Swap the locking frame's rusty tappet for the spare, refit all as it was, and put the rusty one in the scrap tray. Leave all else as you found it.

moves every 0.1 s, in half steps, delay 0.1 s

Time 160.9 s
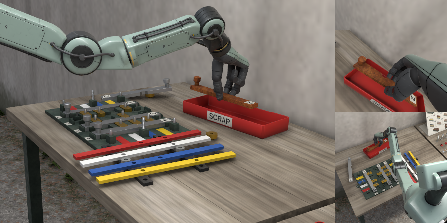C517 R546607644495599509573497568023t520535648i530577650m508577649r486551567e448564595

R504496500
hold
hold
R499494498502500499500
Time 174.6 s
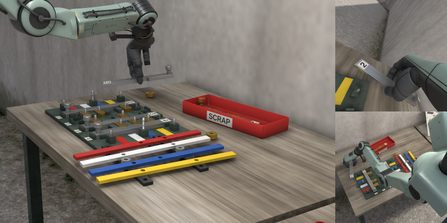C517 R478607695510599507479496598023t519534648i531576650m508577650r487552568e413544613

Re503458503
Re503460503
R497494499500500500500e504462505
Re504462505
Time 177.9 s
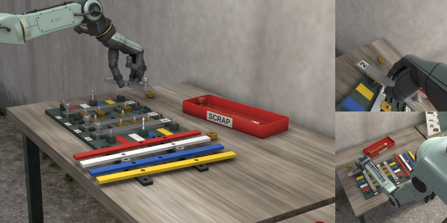C517 R470605671508599492585498553023t519534648i531576650m508577650r487552568e380551596

R492494475498538501500
R492496475498536501500
R490494476497536499500
R490494474497538499500
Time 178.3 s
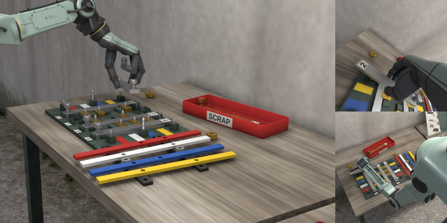C517 R468605665505599490596498527023t519534648i531576650m508577650r487552568e378551596

R492494473498538501500
R492494475498536501500
R492494475498536501500
R492494473498538501500
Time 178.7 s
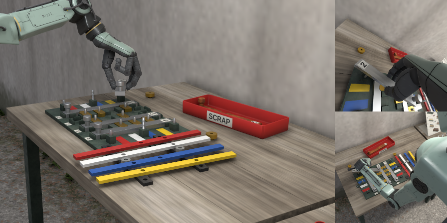C517 R466605660502599488600498501023t519534648i531576650m508577650r487552568e378551597

R492494475496538501500
R492494475496536501500
R492494475498536501500
R492494473498538501500
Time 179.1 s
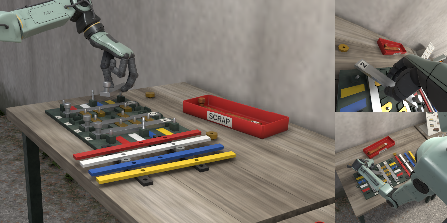C517 R464604653498599487595498469023t519534648i531576650m508577650r487552568e380550601

R492494473498538501500
R492494475496536501500
R492494473496536501500
R492494475498538501500
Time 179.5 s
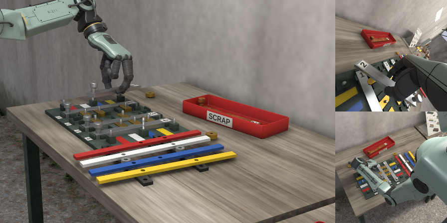C517 R462604647494599487582498443023t519534648i531576650m508577650r487552568e383548604

R492494473498538501500
R492496473496536501500
R493508477496532501500
R495522481498528501500
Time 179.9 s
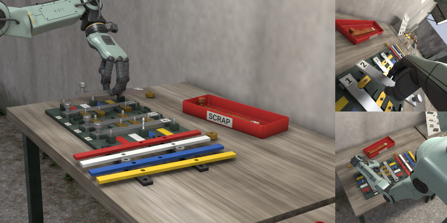C517 R460604642490599488563497422023t519534648i531576650m508577650r487552568e386546606

R496532484498520501500
R499532492500510500500
R499518498500504500500
hold
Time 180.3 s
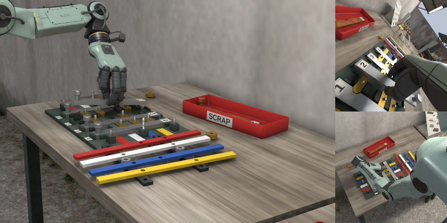C517 R460611639488599489553497415023t520534648i531576650m508577650r487552568e388545607

hold
hold
hold
R499500498499500498500
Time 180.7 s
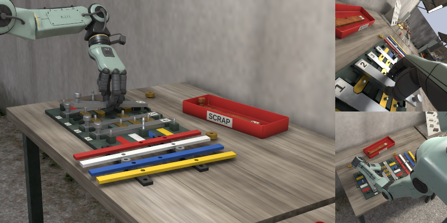C517 R460612639488599489552496415023t519534648i531576650m508577650r487552568e388545607

R499504496499500496500
R497506497
R497506499
R500506500
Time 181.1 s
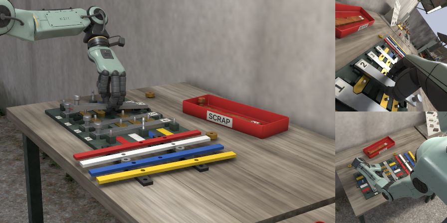C517 R460614639490599488552495415023t519534648i531576650m508577650r487552568e388545607

R500506500
R500506500
R500504500
hold
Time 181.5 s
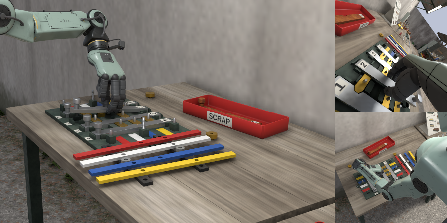C517 R460616639490599488552495415023t519534648i531576650m508577650r487552568e388545607

hold
hold
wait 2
R498502501t502522494i499489497m499490497
Rt499500500i500499500m500499500
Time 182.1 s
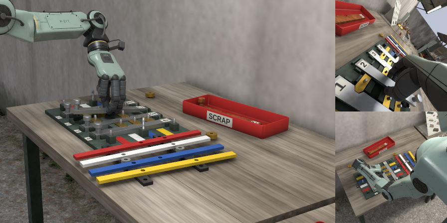C517 R460617639490599488552495415024t519534648i531576650m508577650r487552568e388545608

Rt500499500i500501500m500501500
hold
Rt501500500i500502500m500502500
R499500498t500499500m500502500
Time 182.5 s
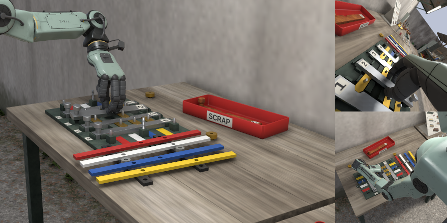C517 R460616639490599488552495415026t519532649i531577650m508578650r487552568e388545608

Rt500495500i500506500m500505500r500500501
Ri500508500m500505500r500498505
Rt500497500i500505500r500499506
Ri500501500r500499506
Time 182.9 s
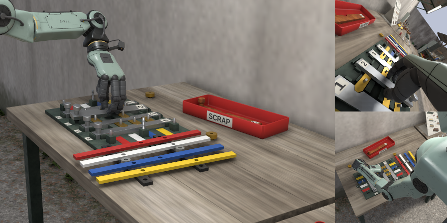C517 R459617639490599488552495415037t519528649i531585650m508583650r487551572e388545607

Rt500501500r500499506
Rr500498505
Rr500498504
R500498500
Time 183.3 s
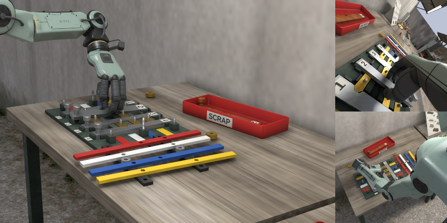C517 R459617639490599488552495415036t519529649i531584650m508584650r487549579e388545607

hold
R500498500
hold
hold
R500484500
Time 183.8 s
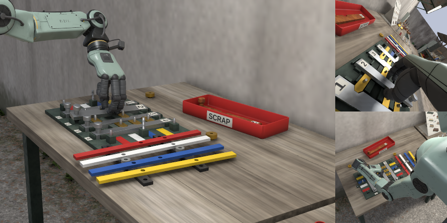C517 R459616639490599488552495415036t519529649i531584650m508584650r487548580e388545607

R500470500t500502500i500498500m500498500
R497472499t500503500
R493480494503496501500t501508499i500496500m500496499r500501498
R486486486508488503500t500501500i500499500m500499500r500501500
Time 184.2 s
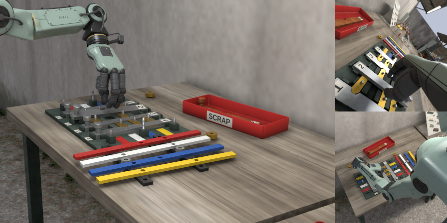C517 R459611638490599488553495415032t519531649i531582650m508582650r487548580e387546607

R476490477512482504500t500498500m500501500r500500501
R467488470515476505500
R463486465519472503500
R462486463520470503500
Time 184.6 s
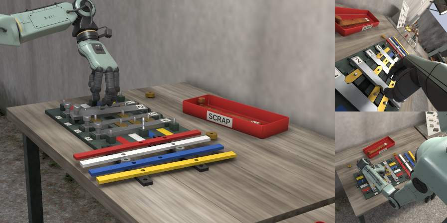C517 R452608632488599498567507427032t519531648i531581650m508582650r487548580e375553592

R460486464520470503500
R460486464520472503500
R461488466520472501500
R467492470517476500500
